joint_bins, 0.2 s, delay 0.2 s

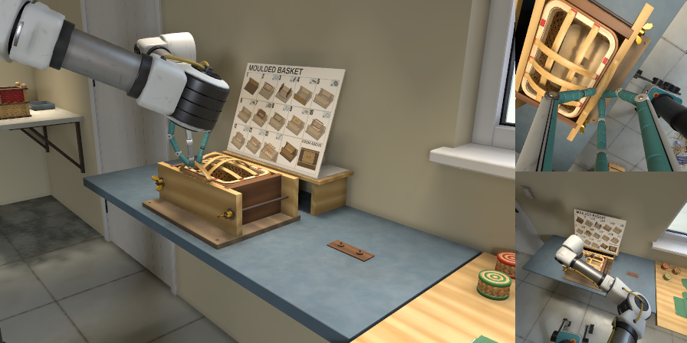R joints 62 30 -69 108 63 -102 -102, 564 -73 166, 9 -1 -100, -99 12 -9, 11, tips 0 -18 199, 7 5 199, -7 6 199. Torso joints 451. Base. Camera -170 -980 483, 71 65 -28, 67 -74 0

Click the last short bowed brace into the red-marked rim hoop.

135 128 129 129 135 124 138 0 128 128 128 128 128 128 128 128 128 128 128 128 128
